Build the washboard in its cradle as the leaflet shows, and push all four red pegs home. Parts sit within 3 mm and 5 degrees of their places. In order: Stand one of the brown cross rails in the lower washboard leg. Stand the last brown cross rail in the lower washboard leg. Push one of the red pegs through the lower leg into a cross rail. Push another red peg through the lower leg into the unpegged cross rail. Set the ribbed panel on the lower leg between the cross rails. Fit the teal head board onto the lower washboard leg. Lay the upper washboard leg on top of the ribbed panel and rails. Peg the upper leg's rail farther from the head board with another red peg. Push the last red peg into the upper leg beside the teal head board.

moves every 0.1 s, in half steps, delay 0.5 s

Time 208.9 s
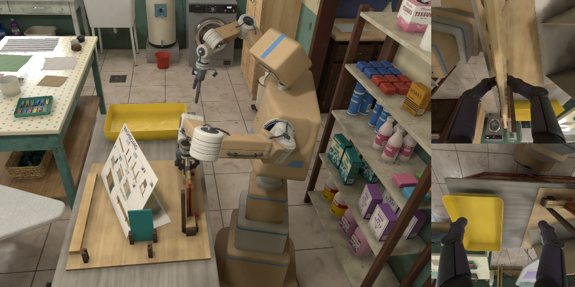C537 R484715642480598497511500401126t500426646i500574647e545637671 L481740524499595532401502490004t500511645i500490646e500652454

L501504497
hold
hold
hold
Lt500485493i500524488
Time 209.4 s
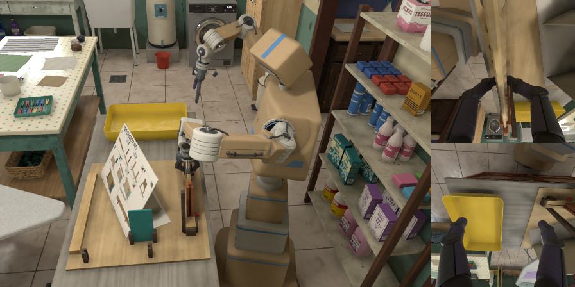C537 R484715642480598497511500401126t500426646i500574647e545637671 L481743524499595532401502490004t500511644i500490646e499654455

Lt500499500i500501500
Lt500502500i500498500
Lt500504500i500497500
Lt500508500i500492500
Lt500509501i500491500
Lt500505501i500493500
Li500497500
L502484499
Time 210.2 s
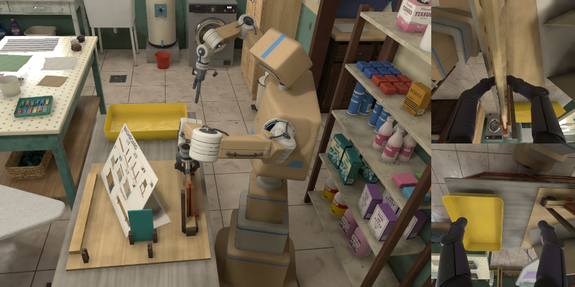C537 R484715642480598497511500401126t500426646i500574647e545637671 L481744524499595532401502490010t500514645i500487646e499654455

L502462499
L503444501
L503436501
L500430494498494501500t500499500i500503500
L491428482496486499500t500494498i500509497
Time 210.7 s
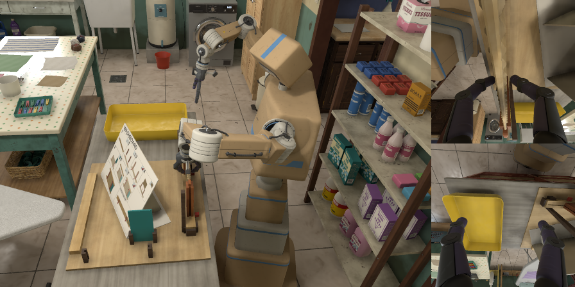C537 R484715642480598497511500401126t500426646i500574647e545637671 L481743524499595532401502490026t500521646i500479646e499654454

L479424463493472498500t500498499i500503499
L462426441489454498500t500501501i500498501
L448436423489440498500e528464490
L436450414491432499500t500502501
L428466409492430501500
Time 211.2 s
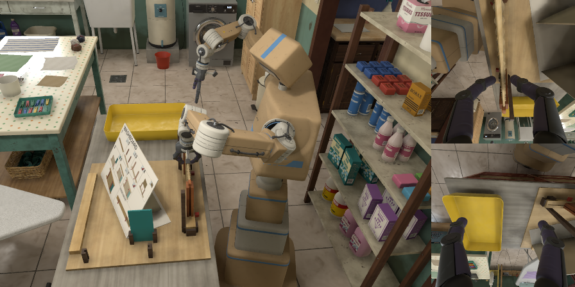C537 R484715642480598497511500401126t500426646i500574647e545637671 L480726523497595531401502485021t500519645i500482646e504645452

L423480408494430502500
L425494408497430503500
L430506408499432504500
L436522408499430504500e492518494
L445538411500430506500e491524493
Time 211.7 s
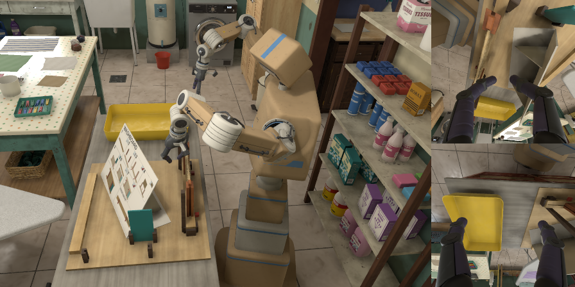C537 R484715642480598497511500401126t500426646i500574647e545637671 L465711503486597519422501437023t500520646i500480646e511638448

L459552419501436508500
L475562430499444509500
L487560445499454509500
L496548463500468506500
L501532478499480504500
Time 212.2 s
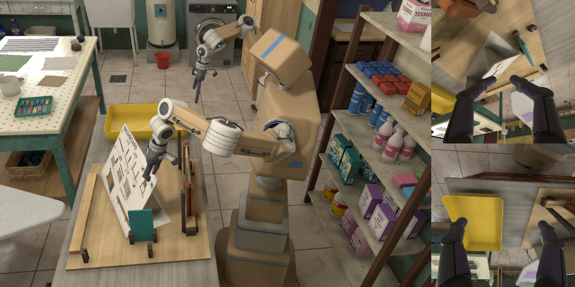C537 R484715642480598497511500401126t500426646i500574647e545637671 L447715479475597506474500403024t500520646i500480647e510642446

hold
L504500499
L503498501500500500500
hold
hold
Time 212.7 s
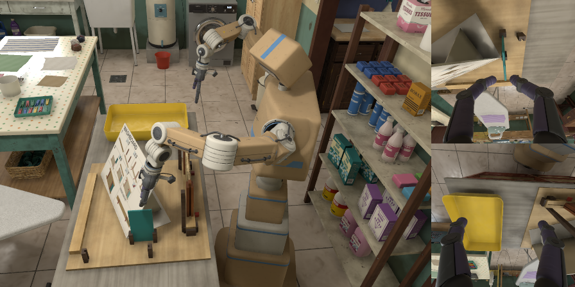C537 R484715642480598497511500401126t500426646i500574647e545637671 L443729465470595497510500401024t500520646i500480647e509650441

L504496499
L502500499
L498522501
L494546502
L494556500
L494556500501500502500
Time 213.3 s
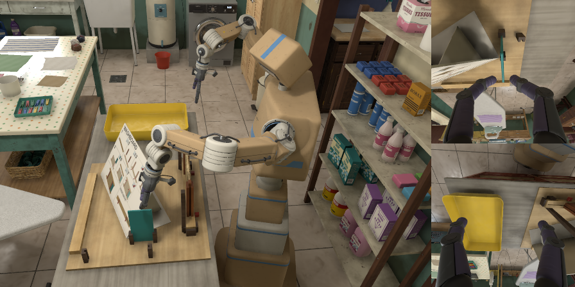C537 R484715642480598497511500401126t500426646i500574647e545637671 L443729465470595496511500401024t500520646i500480647e509651441

L496548499
L497534499
L500516500
L503502501
hold
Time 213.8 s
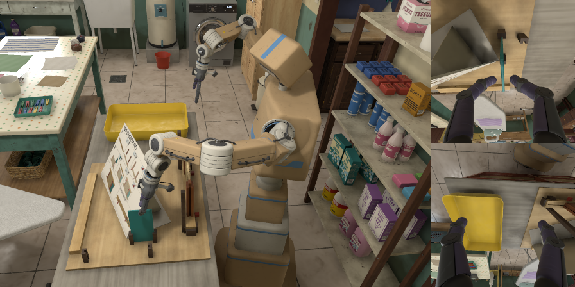C537 R484715642480598497511500401126t500426646i500574647e545637671 L441741465470595496511500401024t500520646i500480647e506657441

Lt500495500i500505500
hold
Lt500495500i500505500
Lt500495500i500505500
Lt500495500i500505500
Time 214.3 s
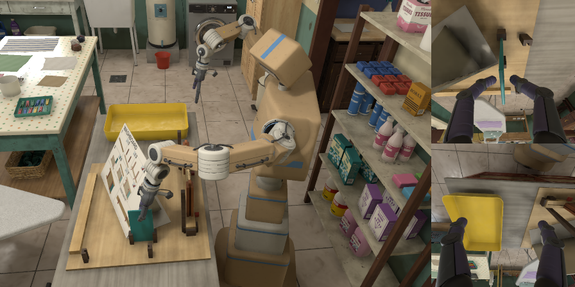C537 R484715642480598497511500401126t500426646i500574647e545637671 L440746465469595496511500401024t500520646i500480647e506659441

Lt500495500i500505500
Lt500495500i500505500
Lt500495500i500505500
Lt500495497i500509496
Lt500484491i500526485
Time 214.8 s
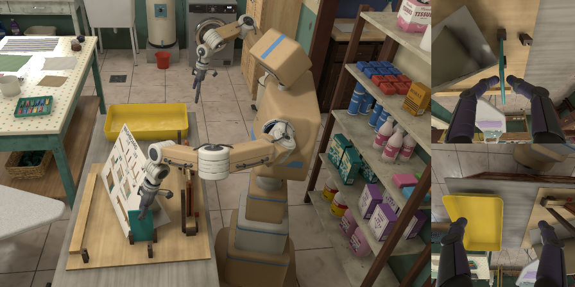C537 R484715642480598497511500401126t500426646i500574647e545637671 L440746465469595497511500401008t500512646i500487647e506659441

Lt500474482i500539471
Lt500471480i500541468
Lt500471481i500541469
Lt500472482
hold
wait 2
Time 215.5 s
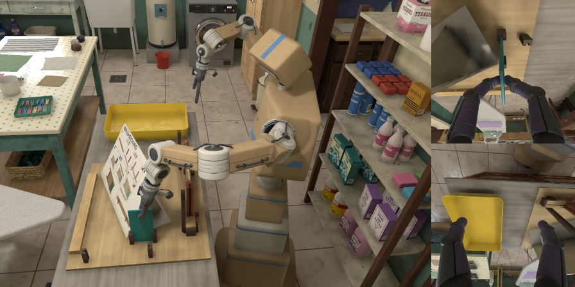C537 R484715642480598497511500401126t500426646i500574647e545637671 L440746465469595497511500401000t500507645i500492646e506659441

hold
L503496503
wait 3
L503474501
L503450501
L504430501500502500500
L503418501500504500500
L500404506503514501500
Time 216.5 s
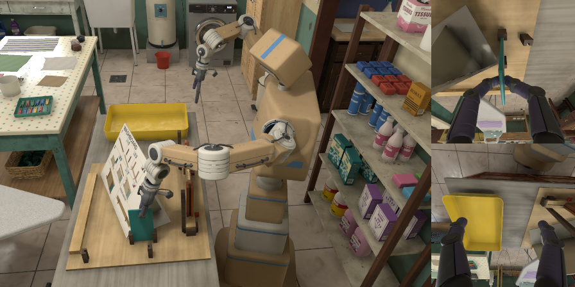C537 R484715642480598497511500401126t500426646i500574647e545637671 L440746465469595497511500401000t500507645i500492646e505659441

L498394511505526502500
L495388517506540506500
L496388525507550508500
L502388535506556511500
L510390545503560514500
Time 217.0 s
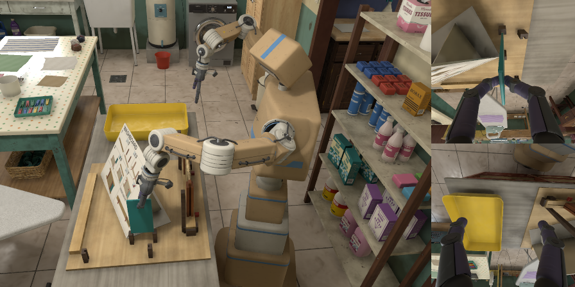C537 R484715642480598497511500401126t500426646i500574647e545637671 L440730465469595498508500400000t500507645i500492646e508654441

L519400559498560518500
L528406568495562521500e520458514
L539420580491560522500
L547432585488558521500
L553444591486554520500
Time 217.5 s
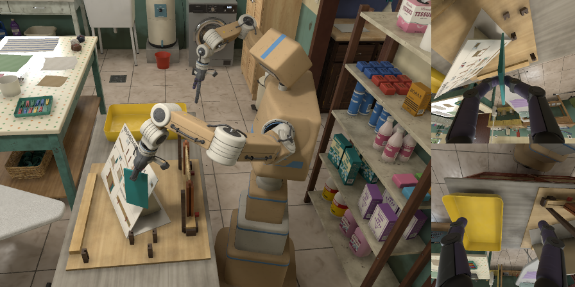C537 R484715642480598497511500401126t500426646i500574647e545637671 L439698474465591520461505408000t500507645i500492646e514641441

L557454595483550519500
L560462600481548519500
L562472599481544517500e507462544
L562480599481540513500
L562484603482538509500
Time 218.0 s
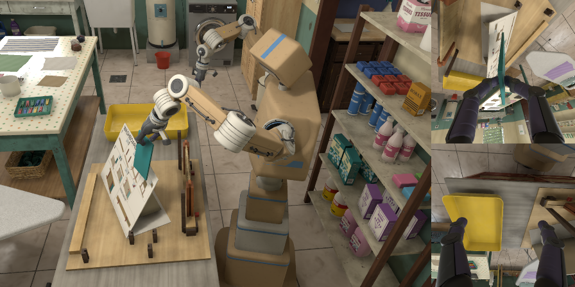C537 R484715642480598497511500401126t500426646i500574647e545637671 L448679495461587531420485442000t500507645i500492646e520632445

L556492605486534503500
L550498605489530500500
L547508609491524493500
L540516607495516485500
L530526604498508475500
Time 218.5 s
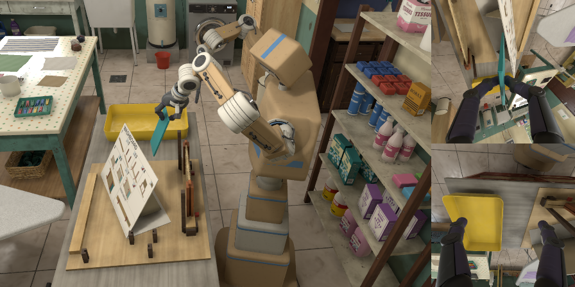C537 R484715642480598497511500401126t500426646i500574647e545637671 L463672523462587530408466481000t500507645i500492646e521622457

L523534602501500468500
L512540589503492465500
L506540572503486467500
L503532552503486473500
L502522535503490480500
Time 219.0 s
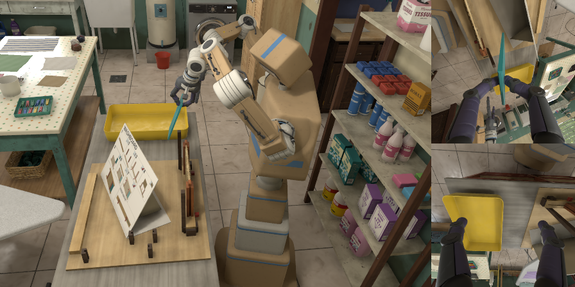C537 R484715643480598497511500401126t500426646i500574647e545637671 L474675552477593530403476501000t500507645i500492646e517619482

L502510516
L501502504501498497500
L503498497
hold
L502500495
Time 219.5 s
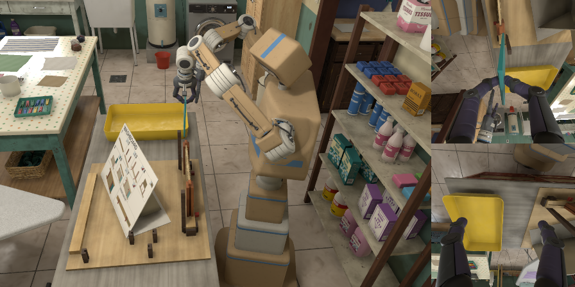C537 R484715643480598497511500401126t500426646i500574647e545637671 L476685571500595530400503492000t500507645i500492646e512627505

L502508495
L502516495
L502520495501500502500
L503518497
L505516496
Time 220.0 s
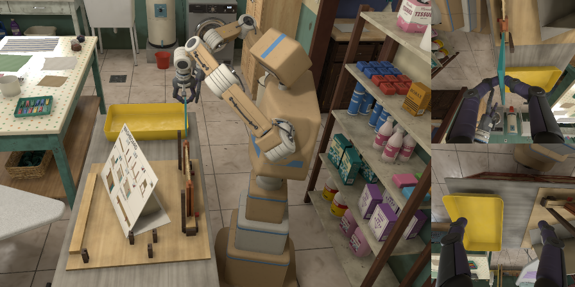C537 R484715643480598497511500401126t500426646i500574647e545637671 L475686571501595531401504491000t500507645i500492646e512628506

L505516496
L503514497
L503510497
L502508495
L502506495
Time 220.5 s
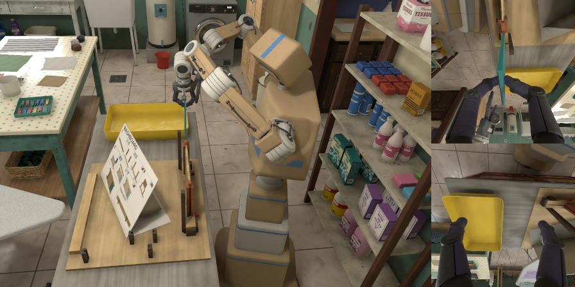C537 R484715643480598497511499401126t500426646i500574647e545637671 L475691571501595531400504491000t500507645i500492646e509630503

L503508497
L503508497
hold
hold
hold
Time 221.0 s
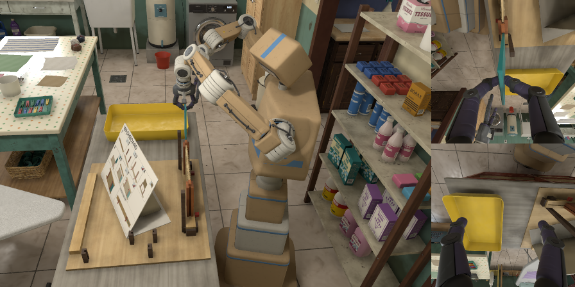C537 R484715643480598497511499401126t500426646i500574647e545637671 L475694571501595531401504491000t500507645i500492646e507632502

hold
hold
L504498492
L504500492
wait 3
L503520497e492508496
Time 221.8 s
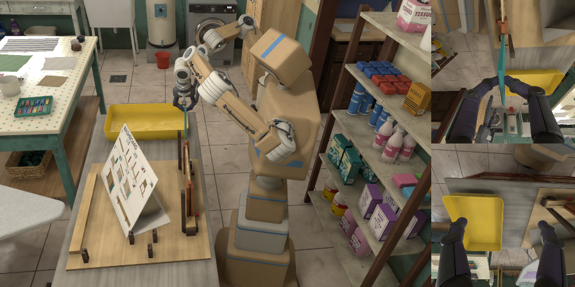C537 R484715643480598497511499401126t500426646i500574647e545637671 L475696571501595531400504491000t500507645i500492646e506632501

L503544497e482520491
L502560495e476532492
L502562495
L503564497
L503562497
L503562497
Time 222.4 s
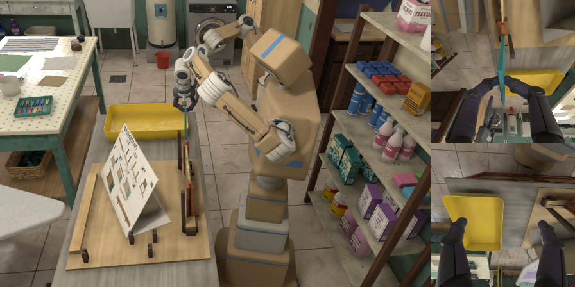C537 R484715643480598497511499401126t500426646i500574647e545637671 L476699571501595531400504491000t500507645i500492646e504634500

L503560497
L503564497
L501560497
L502552495
L503540497
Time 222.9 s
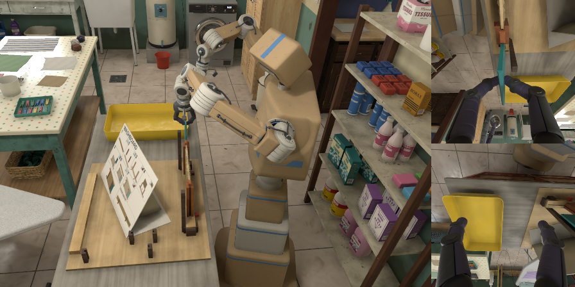C537 R484715643480598497511499401126t500426646i500574647e545637671 L476716571501595531400504491000t500507645i500492646e498644498

L503528497
L503518497
L502514495
L502512495
L503508497
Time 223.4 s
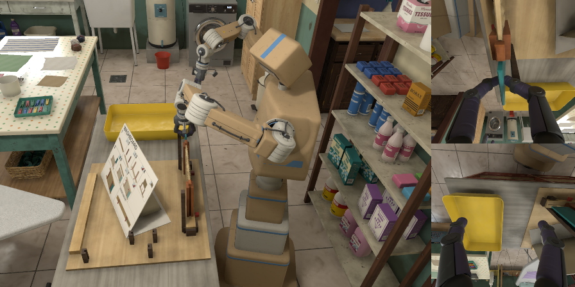C537 R484715643480598497511499401126t500426646i500574647e545637671 L476732571501595531400504491000t500507645i500492646e494653498

Lt500473483i500542468
hold
L501500496
hold
hold
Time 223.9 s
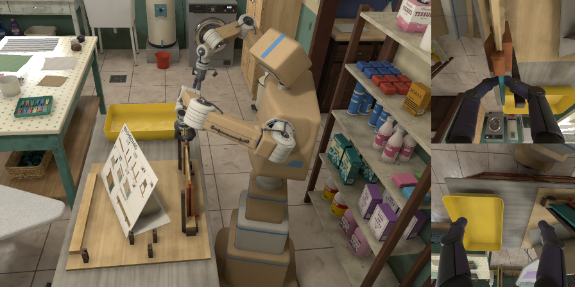C537 R484715643480598497511499401126t500426646i500574647e545637671 L476737571501595531400504491000t500507644i500492646e493655498

Lt500479488i500534478
Lt500493497i500513495
Lt500501500i500499500
Lt500503500i500497500
Lt500504500i500496500
L503500497t500508500i500493500
Lt500508501i500493500
Lt500505501i500495500
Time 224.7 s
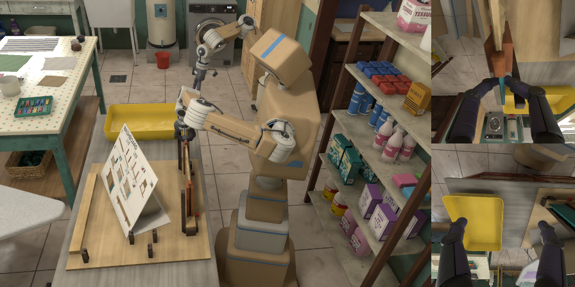C537 R484715643480598497511499401126t500426646i500574647e545637671 L476737571501595531400504491000t500508645i500491646e493655498

L503492497
L501474497
L501452497t500507500i500494500
L503438497t500518500i500482500
L503436497499498503500t500517500e518456504
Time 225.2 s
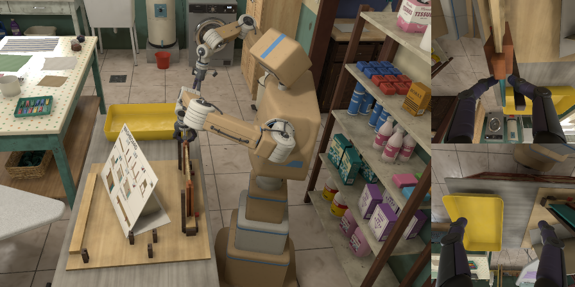C537 R484715643480598497511499401126t500426646i500574647e545637671 L476738570501595531400504491019t500518646i500483646e493655498

L504436499493496517500i500488500e527448516
L506440500487496530500e535444526
L508450499487496530500
L506462498490496525500
L503478497495498515500
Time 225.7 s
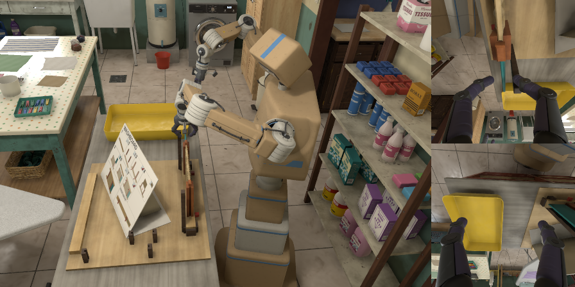C537 R484715643480598497511499401126t500426646i500574647e545637671 L476726570500595531401503490048t500533646i500469646e496648498

hold
hold
hold
B500500499
B499501493
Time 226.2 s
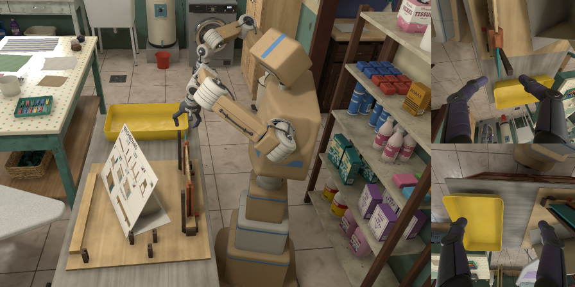C537 R484715643480598497511499401126t500426646i500574647e545637671 L476715571478595522403480488056t500537646i500464646e503637503

B497502480
L503496497 B495504465
B494505453
B492507441
B491508433
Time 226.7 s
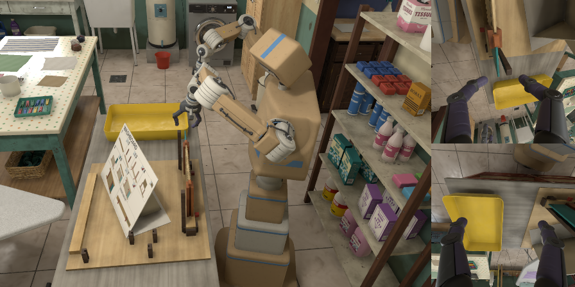C537 R485715643480598497510499401126t500426646i500574647e546637671 L476715571478595522403480489056t500537646i500464646e503637503

B491508428
B491508426
B490508425
B490508430
B492507437
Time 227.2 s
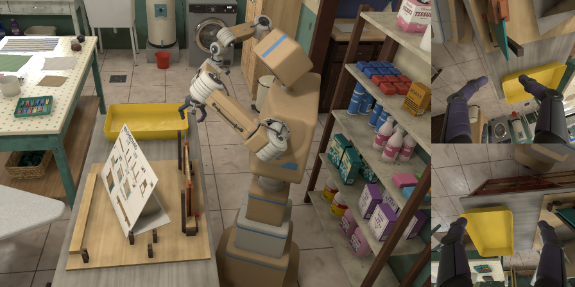C537 R507715655480598501492499400126t500426646i500574647e572637672 L484715586483595525402480507056t500537646i500464646e498637514

L501498496500500500500 B493506446
B494504458
B496503473
B498502487
B499502491
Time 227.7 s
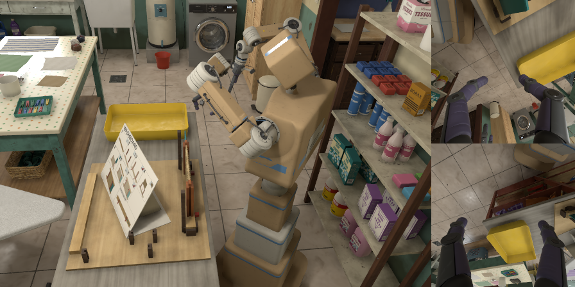C537 R539715665481598506467499406126t500426646i500574647e606637664 L500715604490595529407480532056t500537646i500464646e495637531

B499504482
B498506467
B497509453
L502496495 B496512442
B496514433
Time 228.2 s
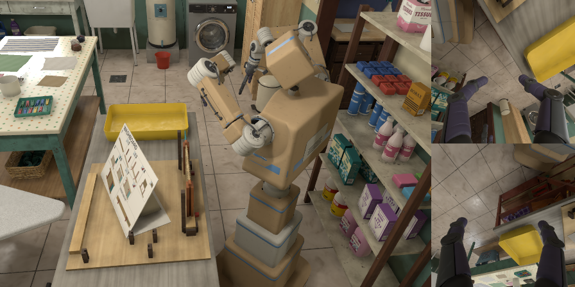C537 R551715666481598508458499409126t500426646i500574647e618637659 L506715609492595530411480540056t500537646i500464646e495637537

B495515428
B495515428
B495514428
B496513431
B496512439
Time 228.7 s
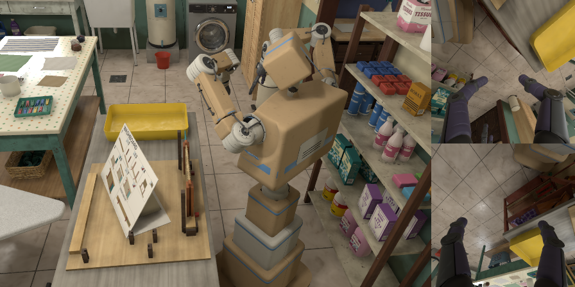C537 R573715665483598511442499419126t500426646i500574647e637637646 L518715617498595531420480556056t500537646i500464646e493637549

B496510451
B497508463
B499505479
hold
hold
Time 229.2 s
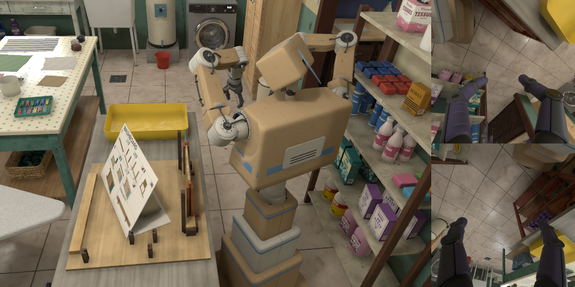C537 R601715657486598515423499436126t500426646i500574647e658637623 L536715625506595530436480574056t500537646i500464646e495637564

hold
hold
hold
hold
hold
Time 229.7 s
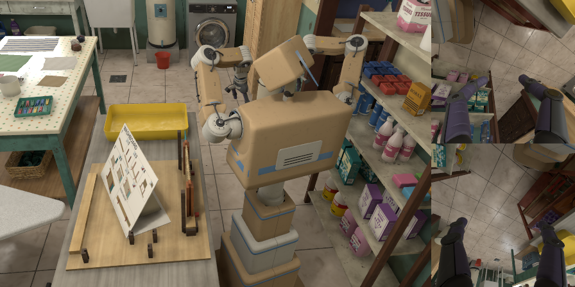C537 R608715654488598516419499441126t500426646i500574647e663637615 L541715626508595529442480579056t500537646i500464646e496637569

hold
hold
L474490505501496502500
L446482515501494504500
L424476525502492506500
L406472529503488508500
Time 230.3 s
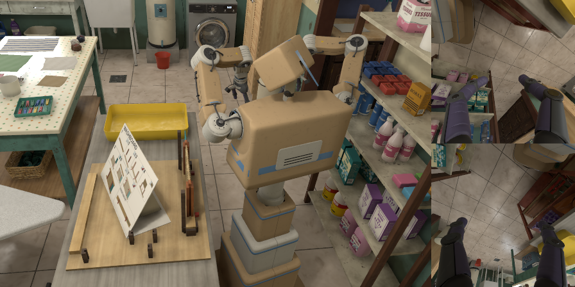C537 R608715654488598516419499441126t500426646i500574647e663637615 L541715626508595530442480579056t500537646i500464646e496637568

L395472528503486508500
L387472523501486508500
L385474511501486508500
L384476501503486509500
L382478491503486508500
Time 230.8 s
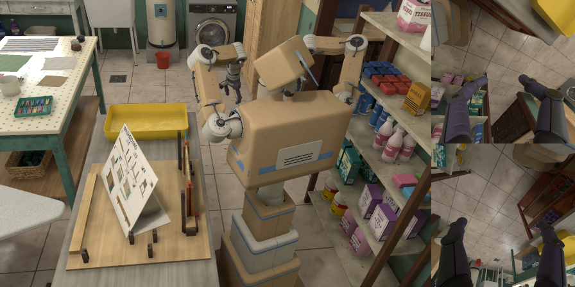C537 R608715654488598516419499441126t500426646i500574647e662637615 L526711631502595531437477575056t500537646i500464646e491635566

L380482483503484508500e458492472
L378486473502484506500
L384488465502486506500
L388492459500486506500
L389494454500486506500
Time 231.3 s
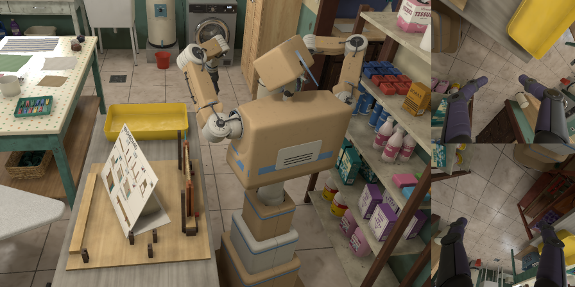C537 R608715654488598516419499441126t500426646i500574647e663637615 L495705634492595532430472566056t500537646i500464646e480634561

L390496447501486504500
L394498440501488502500
L396500435499488503500e454506446
L398502432499488503500e460506446
L401502431501488502500
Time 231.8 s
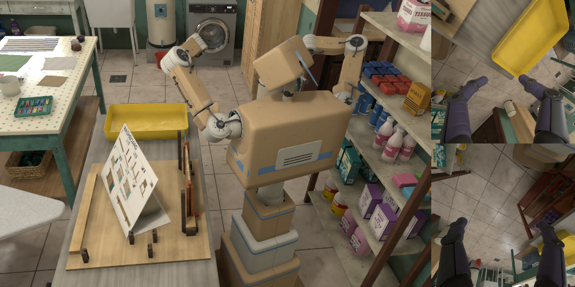C537 R608715654488598516419499441126t500426646i500574647e663637615 L464703624483594531423468556056t500537646i500464646e466633549

L405504428501488502500
L406506425499488503500
L409508422499488503500
L410510419499488503500
L412510419499488503500e478520450
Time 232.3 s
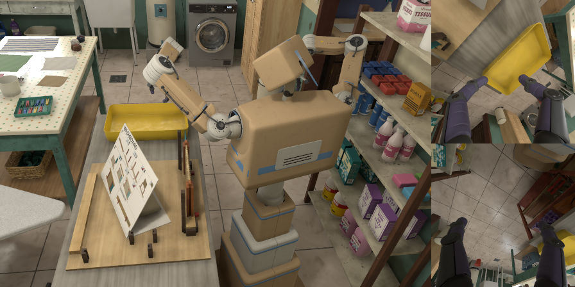C537 R608715654488598516419499441126t500426646i500574647e663637615 L436704607479593529418467547056t500537646i500464646e453635533

L413512416500488500500e479526452
L415514415500488500500e477536459
L420520416498488501500
L421522415498486501500
L423526415498486501500
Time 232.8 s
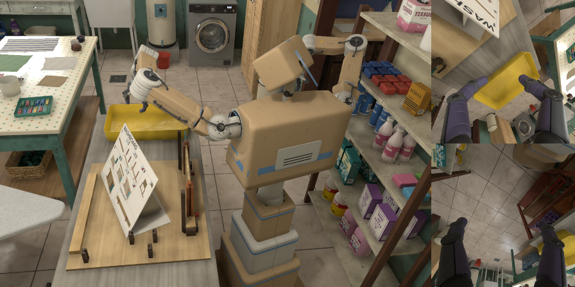C537 R607715653488598516419500441126t500426646i500574647e663637615 L412707586475593526414466539056t500537646i500464646e444642516

L426530411496486501500
L432534414496484499500e490540489
L435542411496484499500e488540496
L440552409495482498500e490536501
L445556409495482498500e492532507
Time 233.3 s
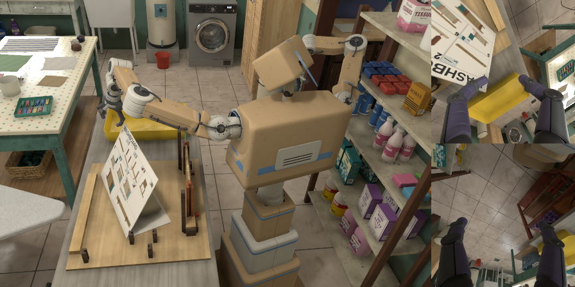C537 R607715653488598516419500441126t500426646i500574647e663637615 L390713563474594523410468529056t500537646i500464646e440651505

L454564412494482496500e493534515
L466572415494482496500e493538522
L476578419494480496500e496544525
L487584426494480494500e495546523
L501590430491480493500e494548513
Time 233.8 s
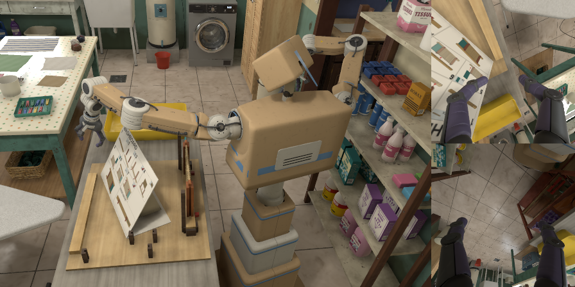C537 R607715653488598516419500441126t500426646i500574647e663637615 L373726540475595516405472517056t500537646i500464646e437661503

L510590437491482493500e499550503
L517584445494484494500e499548492
L521572457494486496500
L518556466494488496500
L514538478497492497500
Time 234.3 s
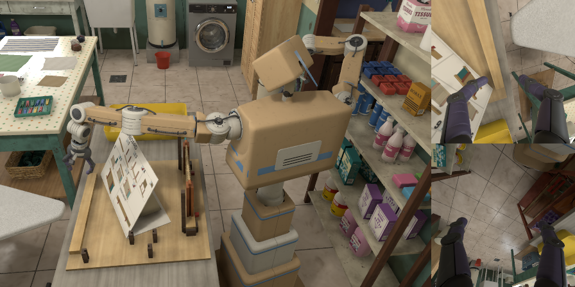C537 R607715653488598516419500441126t500426646i500574647e663637615 L367749518480598506402479501056t500537646i500464646e435672507

L509518488
hold
L506496498500500500500
hold
L504498499
